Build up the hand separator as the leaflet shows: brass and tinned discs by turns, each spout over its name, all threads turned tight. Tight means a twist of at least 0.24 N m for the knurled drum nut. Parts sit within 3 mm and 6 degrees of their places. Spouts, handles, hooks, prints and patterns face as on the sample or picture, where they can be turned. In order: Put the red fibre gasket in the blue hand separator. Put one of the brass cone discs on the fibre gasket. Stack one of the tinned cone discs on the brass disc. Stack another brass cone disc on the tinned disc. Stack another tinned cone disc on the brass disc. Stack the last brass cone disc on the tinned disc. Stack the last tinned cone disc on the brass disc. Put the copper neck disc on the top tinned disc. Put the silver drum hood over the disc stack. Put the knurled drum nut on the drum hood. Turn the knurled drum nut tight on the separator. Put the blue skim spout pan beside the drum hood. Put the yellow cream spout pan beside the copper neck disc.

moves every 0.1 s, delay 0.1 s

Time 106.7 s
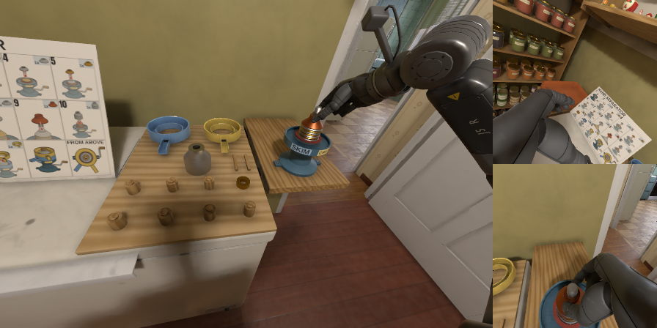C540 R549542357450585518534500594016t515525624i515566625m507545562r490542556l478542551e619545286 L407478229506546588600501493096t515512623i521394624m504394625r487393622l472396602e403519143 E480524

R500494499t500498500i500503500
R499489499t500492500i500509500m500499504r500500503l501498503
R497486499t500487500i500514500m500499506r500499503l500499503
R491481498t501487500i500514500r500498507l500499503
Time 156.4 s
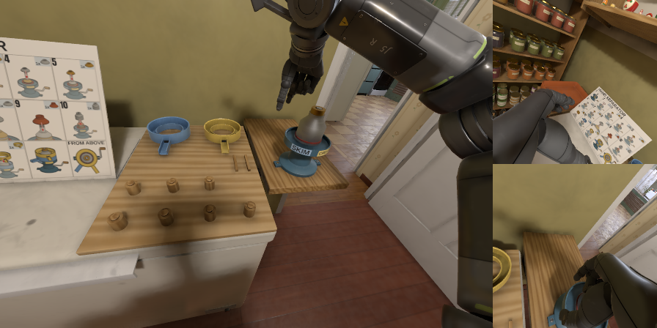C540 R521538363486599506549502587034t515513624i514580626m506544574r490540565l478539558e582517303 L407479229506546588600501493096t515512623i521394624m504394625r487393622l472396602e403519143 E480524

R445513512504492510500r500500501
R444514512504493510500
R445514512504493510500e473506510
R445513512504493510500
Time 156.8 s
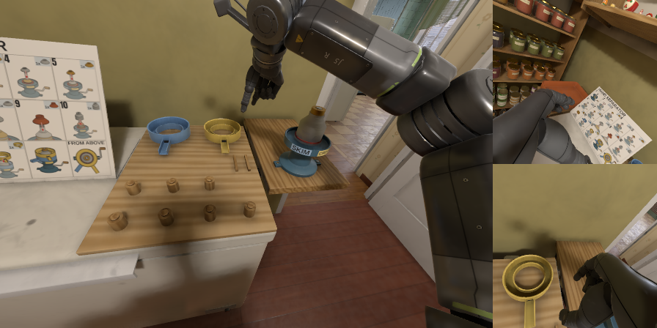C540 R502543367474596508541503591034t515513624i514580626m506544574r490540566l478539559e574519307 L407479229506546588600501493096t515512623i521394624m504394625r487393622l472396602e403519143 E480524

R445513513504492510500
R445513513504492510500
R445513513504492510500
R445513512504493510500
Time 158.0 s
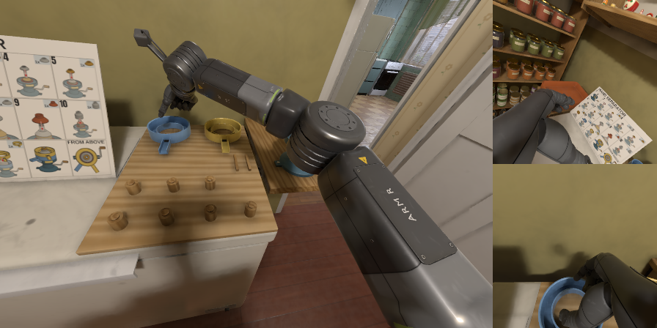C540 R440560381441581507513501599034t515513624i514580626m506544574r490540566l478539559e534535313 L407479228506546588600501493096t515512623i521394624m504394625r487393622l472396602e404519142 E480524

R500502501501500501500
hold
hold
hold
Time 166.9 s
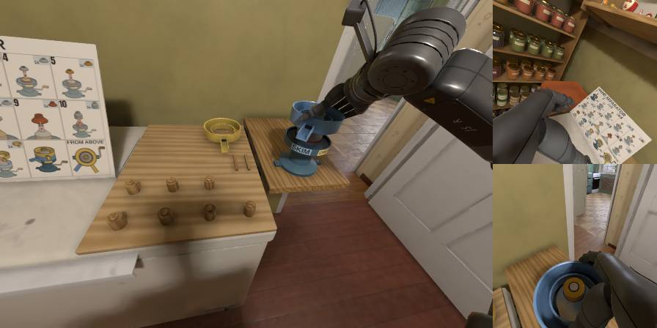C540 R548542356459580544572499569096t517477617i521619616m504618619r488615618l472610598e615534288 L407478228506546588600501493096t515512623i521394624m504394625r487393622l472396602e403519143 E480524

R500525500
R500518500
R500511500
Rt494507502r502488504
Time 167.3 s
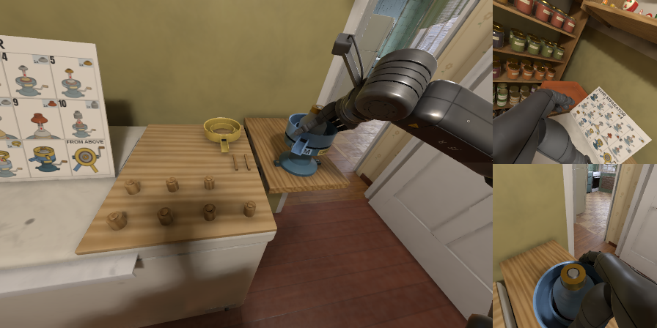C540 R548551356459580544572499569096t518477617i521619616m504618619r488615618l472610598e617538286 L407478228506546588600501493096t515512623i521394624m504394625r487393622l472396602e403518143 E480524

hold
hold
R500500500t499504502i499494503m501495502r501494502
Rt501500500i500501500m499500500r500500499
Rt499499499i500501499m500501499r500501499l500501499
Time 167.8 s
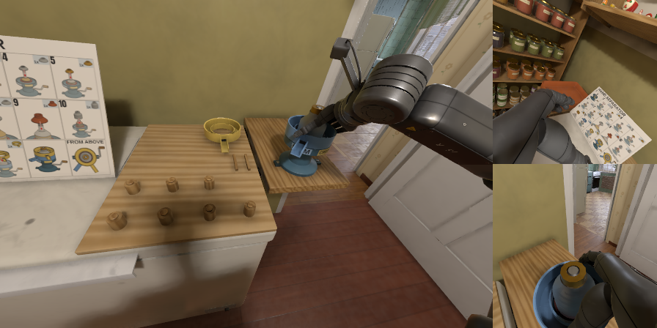C540 R548552356459580544572499569096t518477617i521620616m504619619r488615618l472610598e617538287 L407478228506546588600501493096t515512623i521394624m504394625r487393622l472396602e403518143 E480524

R499499499t499499499i500501499m500501499r500501499l500502498
Rt500498498i500501498m501501498r500501499l500503498
R500497499t500497498i500502498m500502498r500502498l500503498
R500495500t497491493i499507493m500508493r500512490l499509491
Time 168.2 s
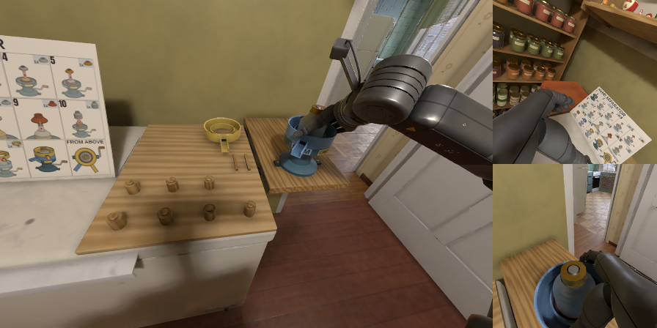C540 R548552356459580544572499569096t518475615i522622614m504621617r487618616l471613596e617538287 L407478228506546588600501493096t515512623i521394624m504394625r487393622l472396602e403518143 E480524

R500494500t497488489i500508493m500510491r501510491l498512487
R499490500t498492492i500506495m500507493r500508493
R497485501i500502498m500503497r500505496
R489477505
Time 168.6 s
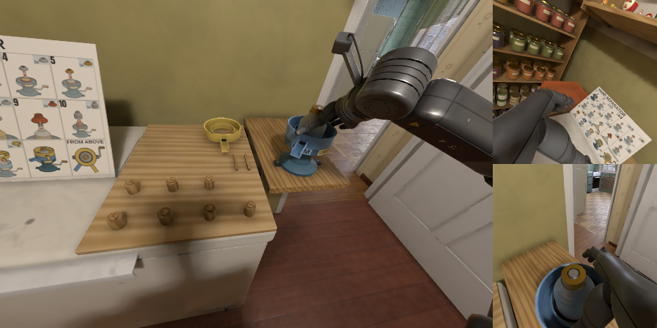C540 R547549356459580544572499569096t515463606i521630607m504630608r488628607l470623586e617538287 L407478228506546588600501493096t515512623i521394624m504394625r487393622l472396602e403518143 E480524

R479472510500499500500
R465474517500497500500
R456481522500497500500
R449491525500497500500e459478525
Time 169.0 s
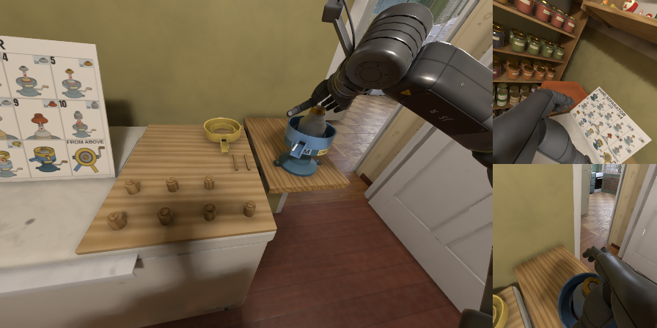C540 R536539362458580542570499571096t515463606i521630607m504631608r487631605l470623585e606529295 L407478228506546588600501493096t515512623i521394624m504394625r487393622l472396602e403519143 E480524

R446497526501497500500
R446502526501496501500
R445506527501496501500
R445507527500496501500
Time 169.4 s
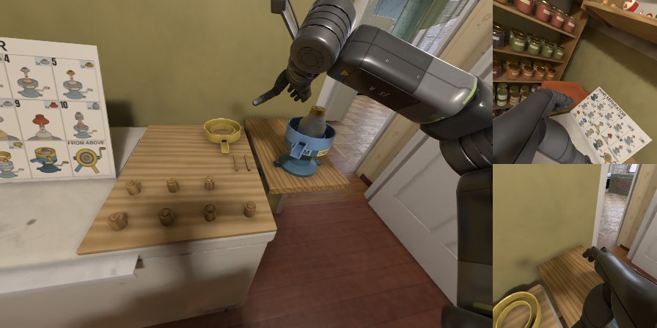C540 R517540371456580540567500574096t515463606i521630607m504631608r487631605l470623585e593525302 L407479229506546588600501493096t515512623i521394624m504394625r487393622l472396602e403519143 E480524

R446509526500497500500
R450513525501497501500
R454519523501497501500
R461526520501497501500
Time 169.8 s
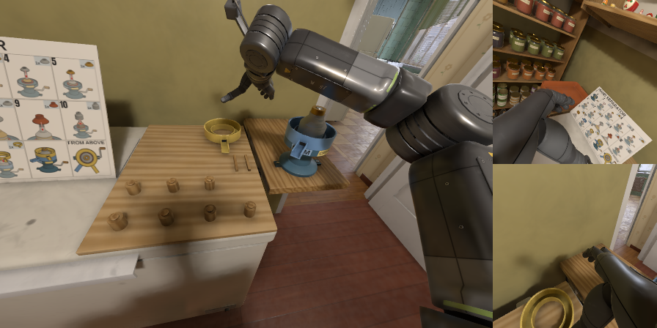C540 R497544381454580538564500577096t515463606i521630607m504631608r487631605l470623585e574524310 L407479229506546588600501493096t515512623i521394624m504394625r487393622l472396602e404519143 E480524

R467532516
R477537512501499500500
R484539508500499500500
R493533504
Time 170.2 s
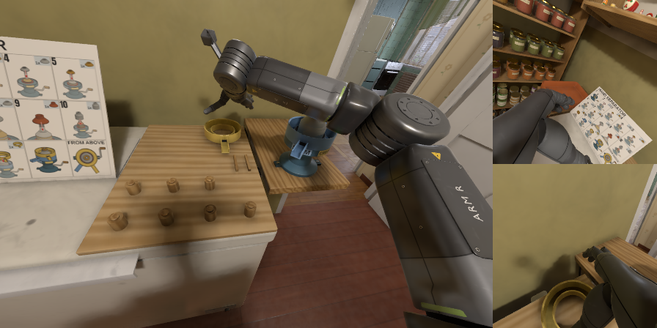C540 R485557387453580537562499578096t515463606i521630607m504631608r487631605l470623585e562529314 L407479229506546588600501493096t515512623i521394624m504394625r487393622l472396602e404519143 E480524

R498525501
R501513499
R501505499
hold
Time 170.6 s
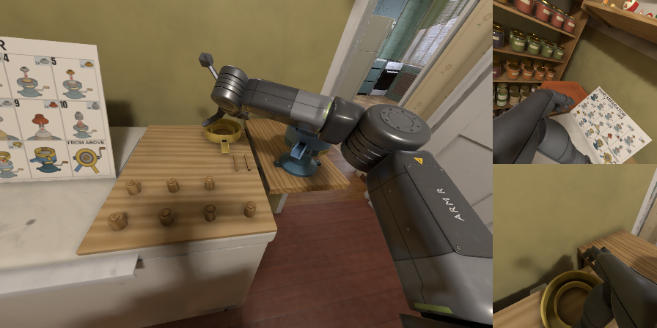C540 R483566388453580537562500579096t515463606i521630607m504631608r487631605l470623585e561534315 L407479228506546588600501493096t515512623i521394624m504394625r487393622l472396602e404519142 E480524

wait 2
R502499499
hold
R503498499
hold
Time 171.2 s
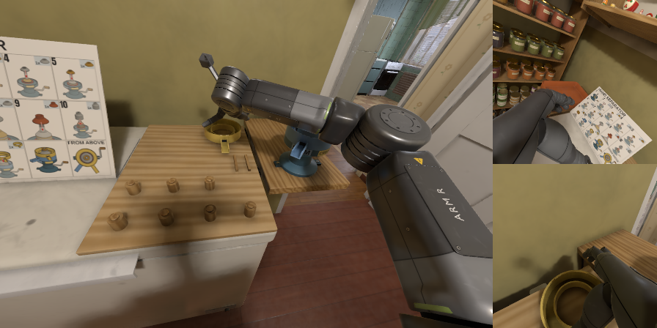C540 R483566388453580537562500579096t515463606i521630607m504631608r487631605l470623585e561534315 L407479229506546588600501493096t515512623i521394624m504394625r487393622l472396602e404519143 E480524

hold
hold
R501504500
R501509500501499501500
R501515501e503505501
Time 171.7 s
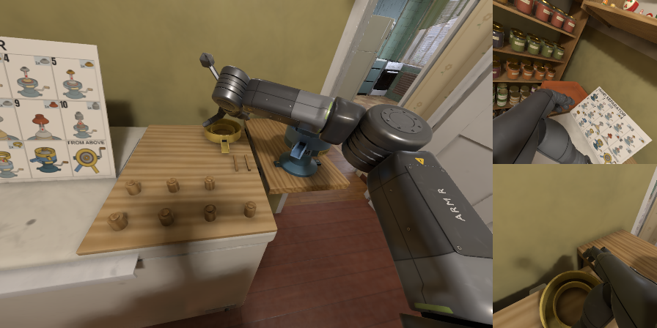C540 R483566388453580537562500579096t515463606i521630607m504631608r487631605l470623585e561535315 L407479229506546588600501493096t515512623i521394624m504394625r487393622l472396602e404519143 E480524

R502517501
R501516500
R501513499
R501507499
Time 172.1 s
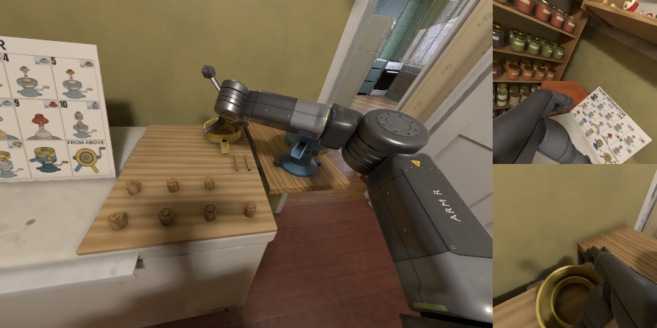C540 R483573388452580537561500579096t515463606i521630607m504631608r487631605l470623585e562537316 L407479229506546588600501493096t515512623i521394624m504394625r487393622l472396602e404519142 E480524

hold
hold
hold
Rt500505506i500494505m500494505r500493505l502494506
Rt500512510i500489510m500489510r500488510l502489511
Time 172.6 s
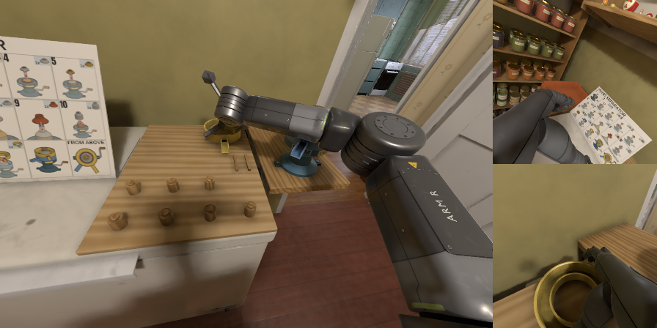C540 R483575388452579537561500579096t515463606i521630607m504631608r487631605l470623585e563538316 L407479228506546588600501493096t515512623i521394624m504394625r487393622l472396602e404519142 E480524

Ri500489509m500488509r500487510l502488511
Rt500503504i500488509m500488509r500488509l500495504
Rt499498498i500497501m500500499r500496503l499502499
Rt499501499i499498500
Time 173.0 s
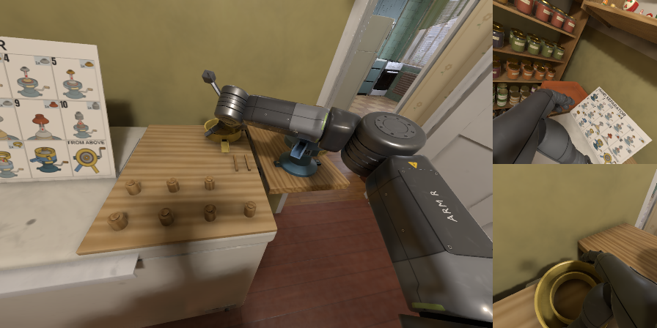C540 R483575388452579537561500579096t516471613i522621615m504620618r488617616l473609599e563538316 L407479229506546588600501493096t515512623i521394624m504394625r487393622l472396602e404519143 E480524

Rt499505501i499498500m500501498r500501499l499504497
Rt499509506i499497502m500497502r500497502l500499501
hold
Rt498506503
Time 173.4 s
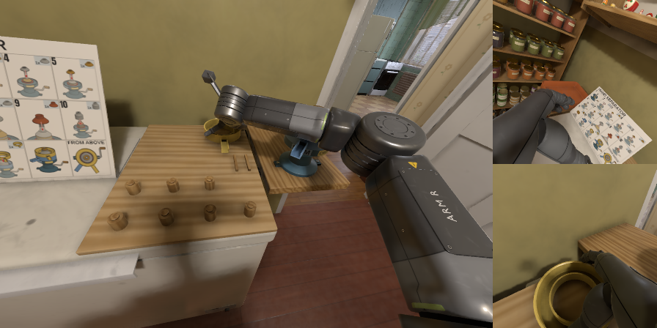C540 R483575388452579537561500579096t516471613i521620615m504619617r487616617l472612597e563538316 L407479229506546588600501493096t515512623i521394624m504394625r487393622l472396602e404519143 E480524

Ri500496502m500497501r500496501
R501498500t499503501i499495502
R501491499t498503501i499493503m500496501r500495502
R501481499
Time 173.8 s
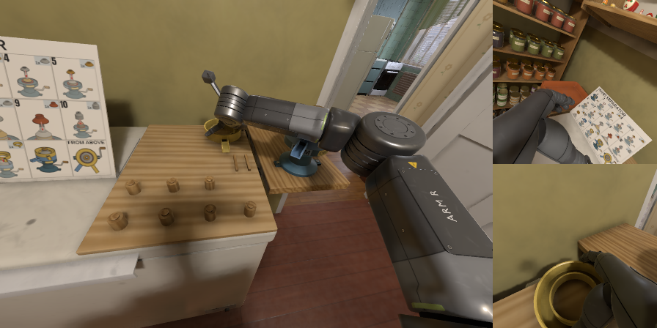C540 R483575388452580537561499579096t516475615i521620616m504619618r487616617l472610598e562538316 L407479229506546588600501493096t515512623i521394624m504394625r487393622l472396602e404519143 E480524

R503466498t498504502m500494502r501495502
R507456496500499500500t498504502i500492504r501494502
R513451494500498500500
R518451492500497500500t497506502i500491504m501493502r501493502
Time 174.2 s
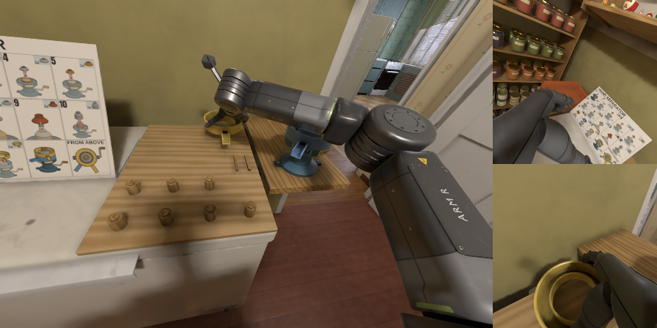C540 R484564388452580537561500579096t516476616i521620616m504619618r487616617l472610598e563533315 L407479228506546588600501493096t515512623i521394624m504394625r487393622l472396602e404519142 E480524

R525453489500495500500
R530456485500494500500t496507502i500490504
R538461482499493501500
R544465479499492501500t497508503i499488505m500491502
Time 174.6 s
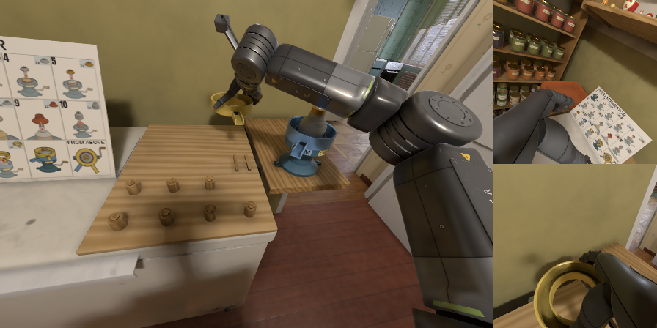C540 R494545383450580534555500583096t516477617i521620616m504619618r487615617l472610598e575526310 L407479228506546588600501493096t515512623i521394624m504394625r487393622l472396602e404519142 E480524

R549471477500491500500
R552475475500490500500
R553479474500489500500e550505475
R554479474499489500500
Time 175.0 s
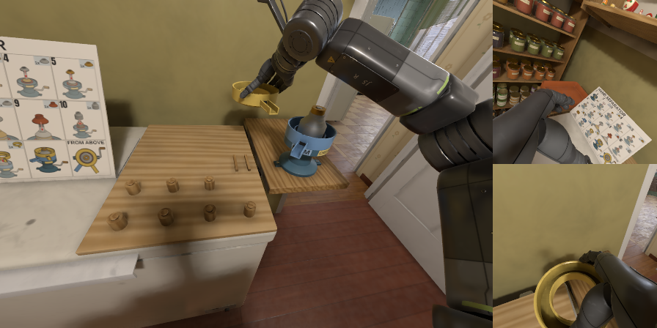C540 R510535375446579528546500589096t516477617i521620616m504619618r487615617l472610598e590526304 L407479229506546588600501493096t515512623i521394624m504394625r487393622l472396602e403519143 E480524

R553482474499490500500
R553484475499490500500t496507503r501492503
R550490476500490500500
R547497477500490500500
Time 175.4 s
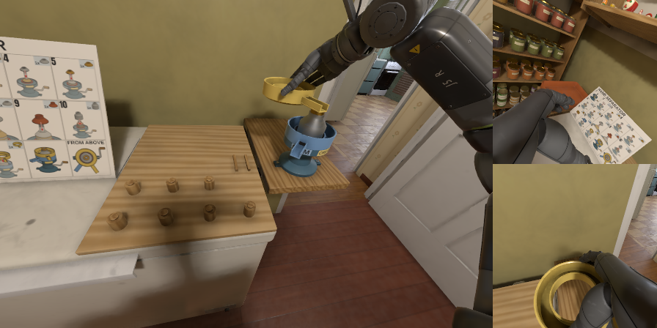C540 R530528365442579520533501594096t516476617i521620616m504618618r487615617l472610598e607530294 L407479229506546588600501493096t515512623i521394624m504394625r487393622l472396602e403519143 E480524

R539508481500492500500
R529517486499494500500
R516523492
R507522496t497508502i500490504r502492503
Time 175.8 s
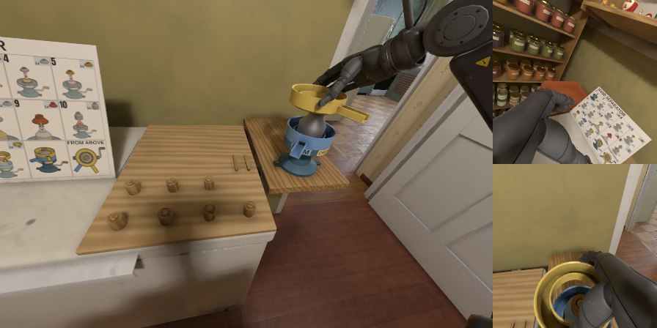C540 R546531358440579513523501597096t515475617i521619616m504618618r487615618l472610598e618539285 L407479229506546588600501493096t515512623i521394624m504394625r487393622l472396602e403519143 E480524

R502513498
R500505499
Rt497506502m501490503r501490503
R499499500
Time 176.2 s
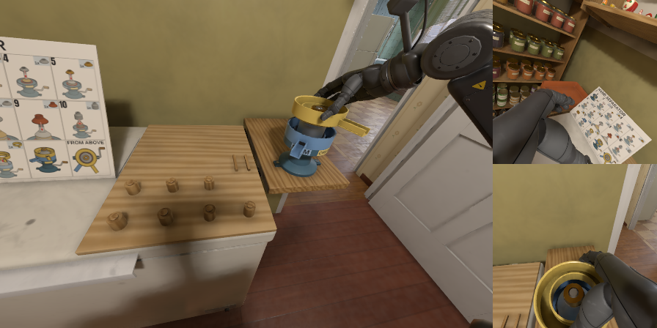C540 R548537356440579512522501598096t516477617i521620616m504618618r487615618l472610598e621542282 L407478229506546588600501493096t515512623i521394624m504394625r487393622l472396602e403519143 E480524

hold
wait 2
R498499500
hold
hold
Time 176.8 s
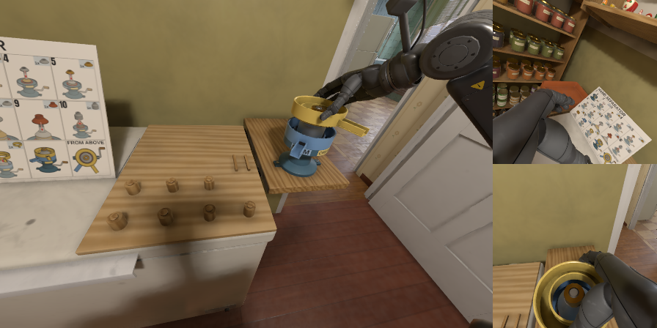C540 R548537356440579512522502598096t516476617i521619616m504618618r487615618l472610598e621542283 L407479229506546588600501493096t515512623i521394624m504394625r487393622l472396602e403519143 E480524

hold
R501503499502501500500
R501507499502502499500
R501514499502502499500t495506502r502489504
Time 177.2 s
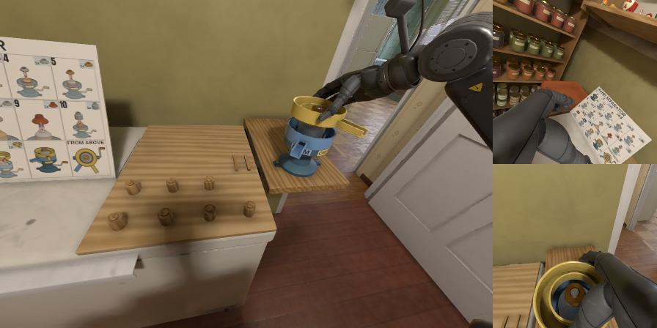C540 R548538356441579514523500597096t516476617i521619616m504618618r487615618l472610598e621542282 L407479229506546588600501493096t515512623i521394624m504394625r487393622l472396602e403519143 E480524

R500517500
R501516500
R500510500i499490504m501490503r501491503
hold
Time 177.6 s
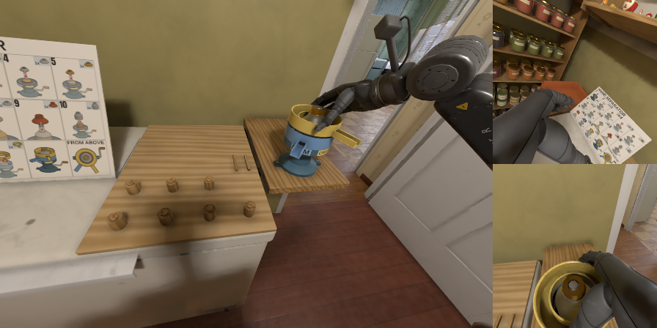C540 R548544356441580515524499597096t516476617i521619616m504618619r488614618l472610598e623545280 L407479229506546588600501493096t515512623i521394624m504394625r487393622l472396602e403519143 E480524

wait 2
R499500499t499505502i499493503m500492502r501493502
Rt499502501i500498501m500497501r500498501
R500500500t499500500i500501500m500501500r500501500
R500499500t501499499i500501499m500501499r500501499l500501499
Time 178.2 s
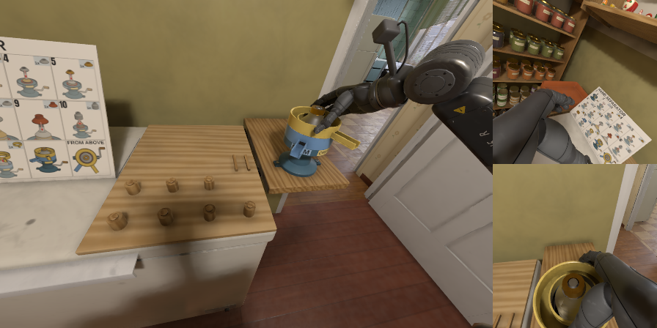C540 R548545356441580515524499597096t517476617i521620616m504618619r487615618l472610598e623545280 L407479229506546588600501493096t515512623i521394624m504394625r487393622l472396602e403519143 E480524

R500498500t498498498i500501498m500501498r500501499l500502498
Rt501497498i500502498m500502498r500502498l500504497
R500496500t498494495i500505495m500505495r500506495l500507494
R500494500t497489488i500509492m500511490r500515486l498515486
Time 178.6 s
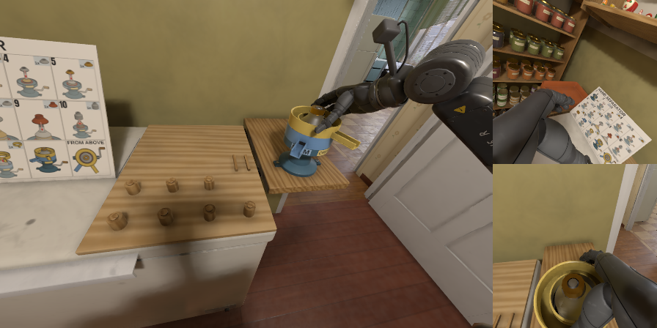C540 R548544356441580515524499597096t516473615i521622614m504621617r487617616l472610598e623545280 L407479229506546588600501493096t515512623i521394624m504394625r487393622l472396602e403519143 E480524

R501491499t498492491i500507494m500509492r500513489
R503488497t500496495i500504497m500505496r500508493l498508492
R509479492l499504495
R516470487
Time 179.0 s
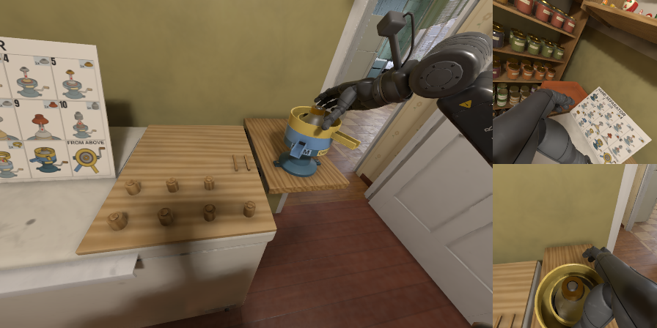C540 R549542356442580515524499597096t514464606i521630607m504631608r487631605l470623586e623545281 L407479229506546588600501493096t515512623i521394624m504394625r487393622l472396602e403519143 E480524

R524464482
R529464479499500501500l500501499
R532466477
R534467476e506496487
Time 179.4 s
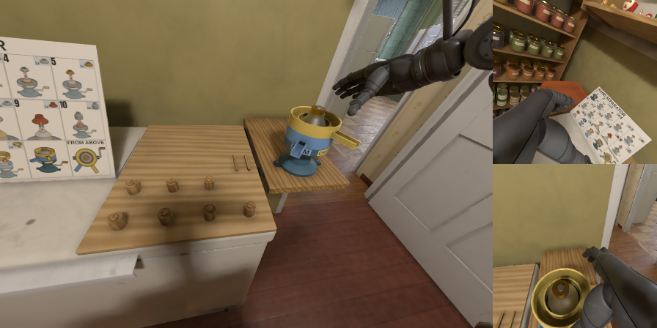C540 R557529350441579515524499597096t515464606i521630607m504631608r487631604l469625583e624543278 L407479229506546588600501493096t515512623i521394624m504394625r487393622l472396602e403519143 E480524

R533469476500500500500e505496490
R530472477
R523480483
R516486489
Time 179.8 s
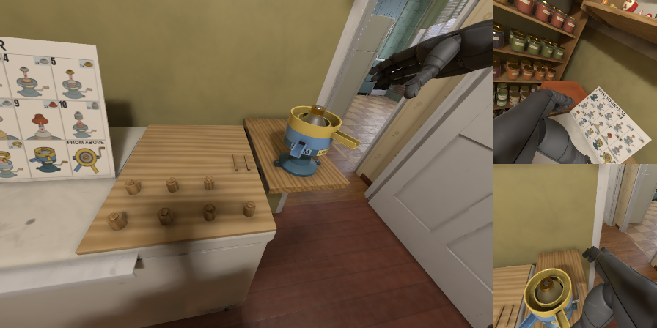C540 R570518341440579515524500597096t515464606i521630607m504631608r487631604l469625583e626542275 L407478229506546589600501493096t515512623i521394624m504394625r487393622l472396602e403519143 E480524

R508493494
R502496498500500500500
R499499500
hold
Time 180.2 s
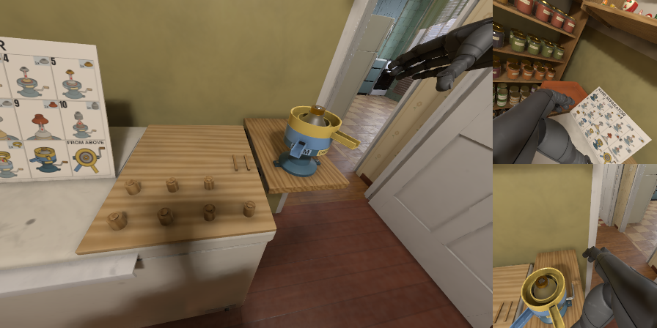C540 R574514338440579515524500597096t515464606i521630607m504631608r487631604l469625583e626542274 L407478229506546588600501493096t515512623i521394624m504394625r487393622l472396602e403519143 E480524

hold
hold
hold
hold
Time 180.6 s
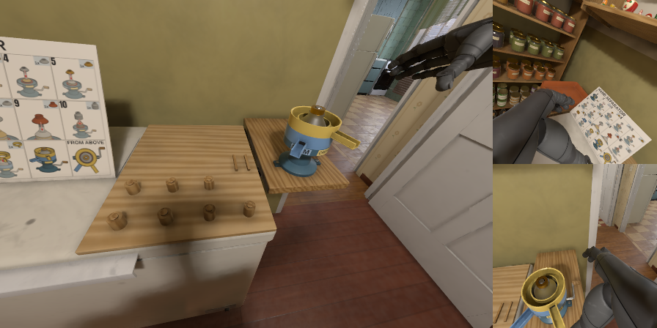C540 R574514338440579515524500597096t515464606i521630607m504631608r487631604l469625583e626542274 L407478229506546588600501493096t515512623i521394624m504394625r487393622l472396602e403519143 E480524

hold
hold
hold
hold
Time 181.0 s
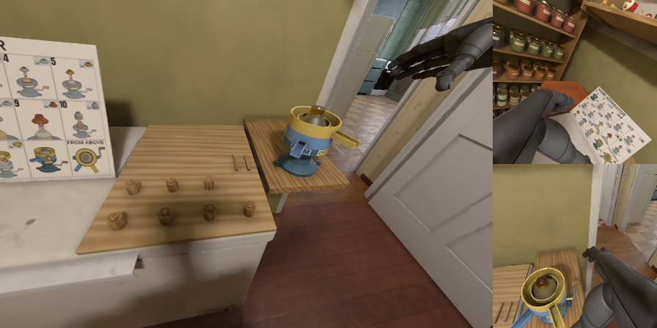C540 R574514338440579515524500597096t515464606i521630607m504631608r487631604l469625583e626542274 L407478229506546588600501493096t515512623i521394624m504394625r487393622l472396602e403519143 E480524

done
